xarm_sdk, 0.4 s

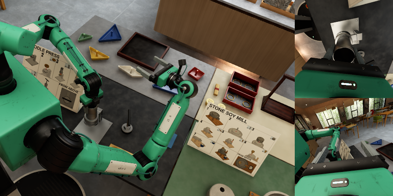R 583 -163 574, -4 100 -7, 100 4 -9, 110. L 423 15 215, 0 2 -100, 100 -5 0, 57. Base. Camera -114 -615 1337, 56 33 -76, 66 -73 17
right.set_servo_cartesian([583.4, -162.8, 574.4, -127.9, -83.4, 40.2])
right.set_gripper_position(850)
left.set_servo_cartesian([422.9, 14.6, 215.3, 179.8, -1.1, 87.1])
left.set_gripper_position(440)
base.move(0.0, 0.0, 0.0)

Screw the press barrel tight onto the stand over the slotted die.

right.set_servo_cartesian([582.9, -163.3, 574.5, -128.4, -83.5, 40.7])
left.set_servo_cartesian([422.5, 13.2, 215.4, 180.4, -1.3, 34.6])
left.set_gripper_position(365)
base.move(-0.1, -0.1, 0.0)
